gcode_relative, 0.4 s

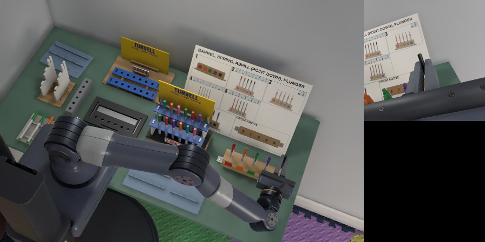R 361 -599 171, 100 2 0, 2 -100 0, 6. Base. Camera -488 -543 1689, 48 17 -86, 41 -91 4

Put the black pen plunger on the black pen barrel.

G91 G1 X1.0 Y-0.4 Z-16.5 A0.0 B0.0 C0.0 S0.0
